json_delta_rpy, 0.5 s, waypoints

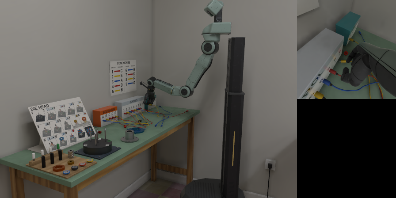R 647 -268 81, 39 16 -91, -26 -93 -27, 10, tips 22 35 129, 23 77 131, 8 53 89, -13 48 80. Base. Camera 202 2208 586, 16 -97 -18, -99 -16 0

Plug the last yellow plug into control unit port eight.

{"arm": {"position": {"x": -18.0, "y": -38.6, "z": -7.8}, "rotation": {"roll": -11.9, "pitch": 7.2, "yaw": 28.3}, "thumb": {"thumb_x": 0.2, "thumb_y": 0.5, "thumb_z": 0.0}, "index": {"index_x": 0.0, "index_y": 0.1, "index_z": 0.0}, "middle": {"middle_x": 0.0, "middle_y": 0.0, "middle_z": -0.4}, "ring": {"ring_x": 0.0, "ring_y": 0.3, "ring_z": -0.4}}}
